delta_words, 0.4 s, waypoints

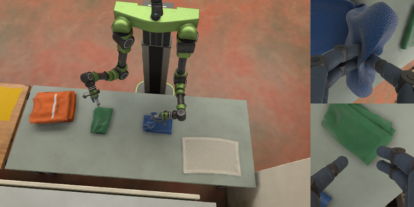R -445 1580 703, -3 97 -25, -56 19 80, 40, tips 0 -29 146, 12 28 147, -12 28 147. L 27 1677 598, -65 76 0, -76 -65 8, 4, tips 0 11 143, 12 -9 144, -12 -11 144. Base. Camera 2599, 1 91 40, 100 -2 0

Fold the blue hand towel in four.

R right 0 close 1t500500500i500500500m500500500 L right 28 down 23 near 5 tipleft 5 close 4t500481490i500513494m500516493 B500500500
